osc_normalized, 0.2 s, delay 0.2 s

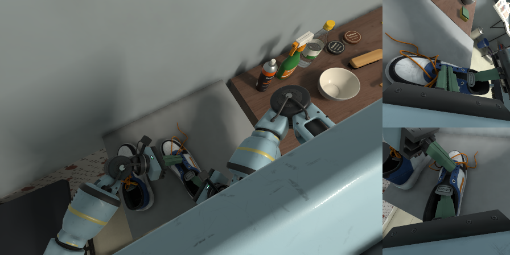R 378 -13 91, 65 25 -72, 36 -93 0, 0. L 470 -5 92, -28 -73 -63, -92 2 38, 2. Base. Camera 307 -37 744, 33 -11 -94, -59 -80 -11

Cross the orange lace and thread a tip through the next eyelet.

[-0.002, 0.003, -0.003, 0.000, 0.000, 0.000, 1.00, 0.011, 0.010, 0.013, -0.167, 0.002, 0.074, 1.00, 0.000, 0.000, 0.000]
